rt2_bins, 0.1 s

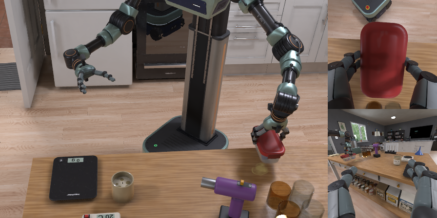R 631 -59 971, 26 96 0, 96 -26 0, 116, tips 0 -67 146, 12 66 147, -12 66 147. L 360 609 879, -19 -19 -96, -71 71 0, 91, tips 0 56 145, 12 -53 147, -12 -53 147. Camera 1652 1054 2005, -63 -47 -61, -62 78 4

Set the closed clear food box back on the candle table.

0 128 128 128 128 128 128 20 128 128 128 128 128 128 128 128 128 124 132 122 128 128 128 100 128 128 128 128 128 128 128 128 128
